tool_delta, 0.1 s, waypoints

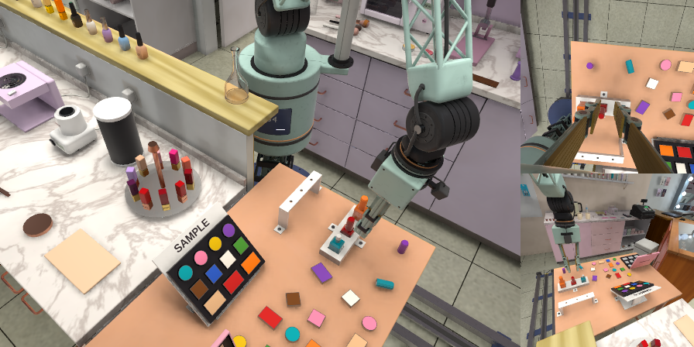R 264 743 553, -13 98 12, -65 0 -76, 34. Base. Camera 854, 1 72 69, 100 -1 0

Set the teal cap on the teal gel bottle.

R561517490493473481499 B500500500
